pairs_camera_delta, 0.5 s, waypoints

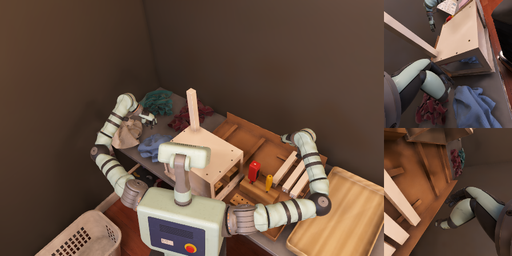R 496 79 1522, 45 33 83, -75 -37 56, 45, tips 13 11 105, 18 68 105, 4 69 105. L -217 -2 1617, 9 72 69, -99 3 11, 0, tips 18 -37 68, 15 -40 104, 5 -37 62. Base. Camera 1373, -9 -72 -69

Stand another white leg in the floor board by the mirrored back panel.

R: position x=+71 y=+63 z=+149 rotation rx=+8.8 ry=+4.4 rz=-6.4 grip=+1 thumb thumb_x=+0 thumb_y=+0 thumb_z=+0 index index_x=+0 index_y=+0 index_z=+0 middle middle_x=+0 middle_y=+0 middle_z=+0 | L: position x=+0 y=+0 z=+0 thumb thumb_x=+0 thumb_y=+0 thumb_z=+0 index index_x=+0 index_y=-1 index_z=+0 middle middle_x=-1 middle_y=+0 middle_z=+0 | base forward=+0 left=+0 turn_left=+0.0
